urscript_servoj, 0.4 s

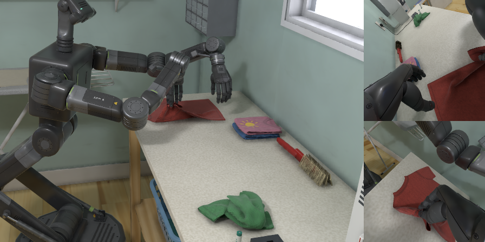R joints 82 3 -57 80 87 -93 -36, 454 94 945, 3 -10 -99, -30 95 -10, 0, tips 14 35 125, 22 47 125, 4 49 126, -13 47 122, -28 49 109. L joints 86 18 -38 51 71 -95 -44, 647 163 963, -3 8 -100, -39 92 9, 70, tips 15 -4 125, 21 -89 125, 4 -89 125, -12 -89 122, -28 -92 108. Torso joints 214. Base. Camera 677 -1661 1638, -9 91 -40, 99 11 3
servoj([1.4384, 0.0550, -0.9917, 1.3886, 1.5206, -1.6221, -0.6228]) # right
rq_move(255) # right
set_thumb([0.014, 0.035, 0.125]) # right
set_index([0.022, 0.047, 0.125]) # right
set_middle([0.004, 0.049, 0.126]) # right
set_ring([-0.013, 0.047, 0.122]) # right
set_little([-0.028, 0.049, 0.109]) # right
servoj([1.4959, 0.3207, -0.6681, 0.8929, 1.2468, -1.6528, -0.7594]) # left
rq_move(69) # left
set_thumb([0.015, -0.004, 0.125]) # left
set_index([0.021, -0.089, 0.125]) # left
set_middle([0.004, -0.089, 0.125]) # left
set_ring([-0.012, -0.089, 0.122]) # left
set_little([-0.028, -0.092, 0.108]) # left
set_torso([0.214])
set_base([0.000, 0.000, 0.0000])

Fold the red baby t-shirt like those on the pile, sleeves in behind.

servoj([1.4396, 0.0554, -0.9907, 1.3875, 1.5217, -1.6236, -0.6237]) # right
set_thumb([0.017, 0.057, 0.117]) # right
set_index([0.020, 0.039, 0.121]) # right
set_middle([0.005, 0.043, 0.123]) # right
servoj([1.4696, 0.3201, -0.6598, 0.9053, 1.2483, -1.6274, -0.7609]) # left
rq_move(78) # left
set_thumb([0.015, -0.006, 0.125]) # left
set_index([0.021, -0.086, 0.125]) # left
set_middle([0.004, -0.086, 0.125]) # left
set_ring([-0.012, -0.087, 0.122]) # left
set_little([-0.028, -0.086, 0.109]) # left
set_base([0.000, 0.000, 0.0001])
